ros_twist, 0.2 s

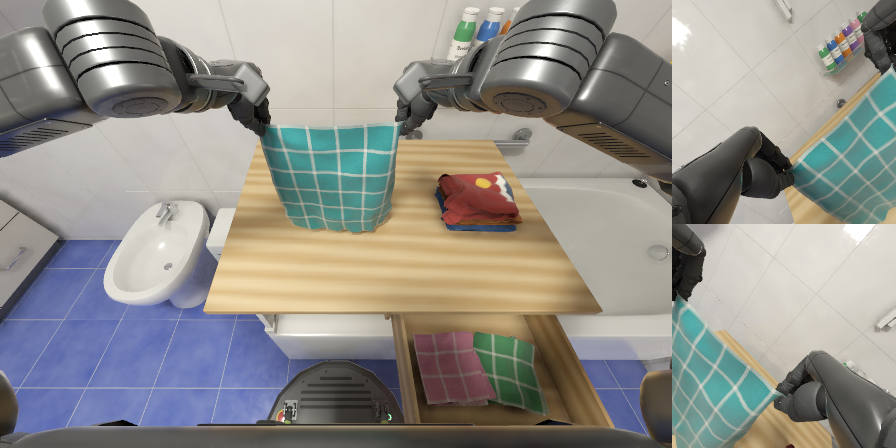R 481 -116 1134, 32 9 -94, 91 24 33, 0, tips 14 40 125, 22 48 125, 4 47 125, -13 47 122, -28 49 109. L 480 126 1134, 33 -8 -94, -91 23 -33, 0, tips 14 -39 125, 21 -51 126, 4 -47 126, -13 -47 122, -28 -49 110. Base. Head 0 50. Camera 92 0 1366, 61 0 -80, 0 -100 0

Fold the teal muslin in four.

right_twist: {linear: {x: -0.022, y: -0.003, z: -0.065}, angular: {x: -0.04, y: 0.07, z: -0.10}}
right_gripper: {position: 0.000}
right_thumb: {thumb_x: 0.000, thumb_y: 0.000, thumb_z: 0.000}
right_index: {index_x: 0.000, index_y: 0.000, index_z: 0.000}
right_middle: {middle_x: 0.000, middle_y: 0.000, middle_z: 0.000}
right_ring: {ring_x: 0.000, ring_y: 0.000, ring_z: 0.000}
right_little: {little_x: 0.000, little_y: 0.000, little_z: 0.000}
left_twist: {linear: {x: -0.025, y: 0.005, z: -0.065}, angular: {x: 0.00, y: 0.09, z: 0.11}}
left_gripper: {position: 0.000}
left_thumb: {thumb_x: 0.000, thumb_y: 0.000, thumb_z: 0.000}
left_index: {index_x: 0.000, index_y: 0.000, index_z: 0.000}
left_middle: {middle_x: 0.000, middle_y: 0.000, middle_z: 0.000}
left_ring: {ring_x: 0.000, ring_y: 0.000, ring_z: 0.000}
left_little: {little_x: 0.000, little_y: 0.000, little_z: 0.000}
cmd_vel: {linear: {x: 0.000, y: 0.000}, angular: {z: 0.00}}
head: {pan: 0.00, tilt: 0.00}
